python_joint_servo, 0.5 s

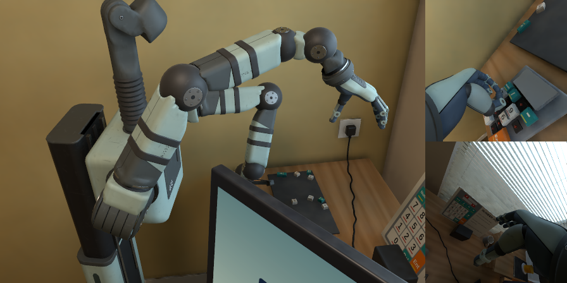R joints 155 -15 32 59 39 -54 -4, 562 15 564, 0 0 -100, 100 0 0, 81, tips 13 -10 103, 18 89 104, 3 90 105, -11 90 102. L joints 95 22 24 120 66 15 110, 279 340 32, 2 0 -100, 27 -96 1, 0, tips 15 -31 91, 16 -43 92, 5 -36 62, -8 -34 56. Torso joints 735. Base. Camera 402 -822 1065, -16 81 -56, 99 16 -6
right.servo_j([2.713, -0.263, 0.565, 1.031, 0.676, -0.943, -0.075])
right.gripper.move(0.081)
right.move_thumb(0.013, -0.010, 0.103)
right.move_index(0.018, 0.089, 0.104)
right.move_middle(0.003, 0.090, 0.105)
right.move_ring(-0.011, 0.090, 0.102)
left.servo_j([1.650, 0.388, 0.424, 2.099, 1.157, 0.262, 1.922])
left.gripper.move(0.000)
left.move_thumb(0.015, -0.031, 0.091)
left.move_index(0.016, -0.043, 0.092)
left.move_middle(0.005, -0.036, 0.062)
left.move_ring(-0.008, -0.034, 0.056)
torso.move(0.735)
base.move(0.000, 0.000, 0.000)

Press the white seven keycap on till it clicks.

right.servo_j([2.707, -0.269, 0.561, 1.020, 0.675, -0.948, -0.075])
left.servo_j([1.606, 0.379, 0.418, 2.048, 1.136, 0.274, 1.904])
left.move_thumb(0.016, -0.038, 0.088)
left.move_index(0.018, -0.038, 0.089)
left.move_middle(0.005, -0.036, 0.061)
left.move_ring(-0.008, -0.034, 0.054)
